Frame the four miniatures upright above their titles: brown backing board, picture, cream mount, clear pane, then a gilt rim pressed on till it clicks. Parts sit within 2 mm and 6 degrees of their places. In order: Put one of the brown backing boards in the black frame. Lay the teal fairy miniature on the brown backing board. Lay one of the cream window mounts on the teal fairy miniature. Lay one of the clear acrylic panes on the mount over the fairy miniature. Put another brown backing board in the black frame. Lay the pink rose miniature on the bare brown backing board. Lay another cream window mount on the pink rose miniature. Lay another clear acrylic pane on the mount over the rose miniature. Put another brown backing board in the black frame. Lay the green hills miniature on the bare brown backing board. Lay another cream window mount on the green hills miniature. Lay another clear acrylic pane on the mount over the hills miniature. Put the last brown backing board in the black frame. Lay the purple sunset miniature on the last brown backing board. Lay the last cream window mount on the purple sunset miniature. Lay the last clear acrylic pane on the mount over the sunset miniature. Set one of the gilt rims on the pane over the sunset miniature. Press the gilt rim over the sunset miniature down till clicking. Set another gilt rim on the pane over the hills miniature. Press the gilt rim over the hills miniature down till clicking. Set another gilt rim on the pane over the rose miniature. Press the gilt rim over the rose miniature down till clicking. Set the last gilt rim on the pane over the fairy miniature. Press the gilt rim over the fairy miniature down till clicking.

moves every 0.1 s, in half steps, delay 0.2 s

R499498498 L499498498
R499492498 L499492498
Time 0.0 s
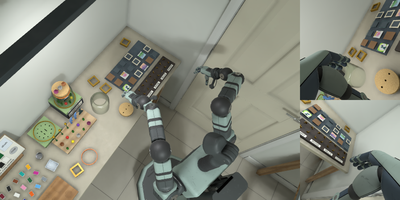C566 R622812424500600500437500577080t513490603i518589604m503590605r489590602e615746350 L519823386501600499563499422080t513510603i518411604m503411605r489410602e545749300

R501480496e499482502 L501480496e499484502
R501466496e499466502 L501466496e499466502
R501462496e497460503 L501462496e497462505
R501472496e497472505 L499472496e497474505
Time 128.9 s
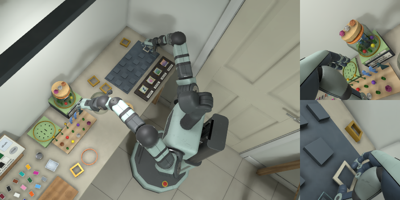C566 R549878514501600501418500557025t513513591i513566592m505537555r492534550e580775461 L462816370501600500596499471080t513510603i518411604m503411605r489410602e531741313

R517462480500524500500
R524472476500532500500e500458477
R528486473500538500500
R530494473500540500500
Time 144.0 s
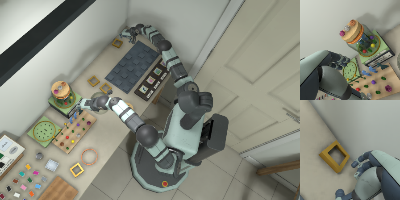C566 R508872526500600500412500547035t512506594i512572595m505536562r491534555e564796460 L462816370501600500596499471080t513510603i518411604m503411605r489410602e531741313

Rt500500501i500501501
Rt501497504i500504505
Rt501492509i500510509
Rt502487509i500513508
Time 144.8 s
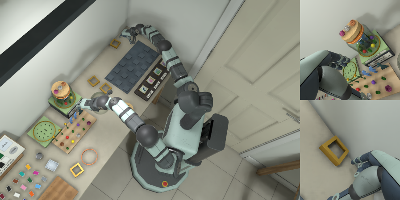C566 R508872526500600500412500547057t514491604i513587605m505536562r491534555e564796460 L462816370501600500596499471080t513510603i518411604m503411605r489410602e531741313

Rt500499500
hold
R501492496t500503501i500496501
R501484496t500506501i500495500
R495474489t500506501i500496500
R478468475t500505500i500500499
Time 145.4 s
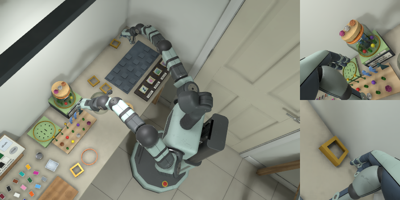C566 R508871526500600500412500547053t513492604i513581606m505536562r491534555e564795460 L462816370501600500596499471080t513510603i518411604m503411605r489410602e531741313

R462476461t500505500i500502499
R457498454i500503498
R464516463t500503501i500504499
R481522478500498500500t500507501i500499500m500500498r500500498
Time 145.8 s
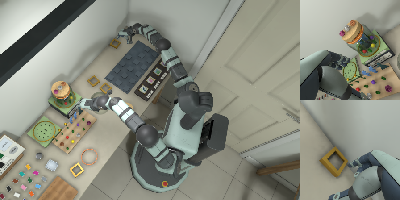C566 R501867519500600500412500547045t513499604i513577607m505536562r491534555e560789457 L462816370501600500596499471080t513510603i518411604m503411605r489410602e531741313

R498518492t499500500i500506498m500501500r500500501
Ri500504498m500500501r500500501
Rt500497499i500505498m500500501
Ri500503498
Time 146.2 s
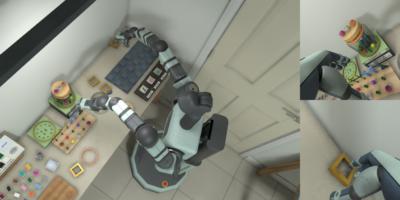C566 R499871517500600500411500546043t512501605i513577607m505537562r491534555e558791456 L462816370501600499596499471080t513510603i518411604m503411605r489410602e531741313

Ri499503498
R501498498i500504498
Rt500503501i500506499
Rt499500500i500508498
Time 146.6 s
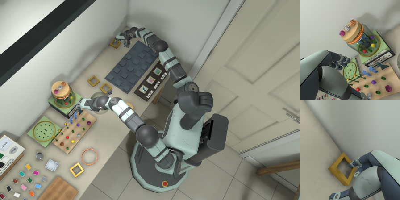C566 R498871517500600500411500546044t513500604i513577607m505536562r491534556e558791456 L462816370501600500596499471080t513510603i518411604m503411605r489410602e531741313

Rt500499500i500503498
Ri500500499
Rt500499500i500499499
Ri500502499
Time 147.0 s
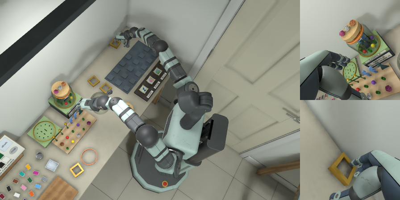C566 R498871517500600500411500546045t513500605i513579607m505536562r491534556e558791456 L462816370501600500596499471080t513510603i518411604m503411605r489410602e531741313

Ri500503498
Ri500505498
Rt500505500i500503499m500500499r500500499
Rt500508501i499500500m500500497r500500497
R503496495i500499500
Rm500500497
Rt500502500m500500497r500500498
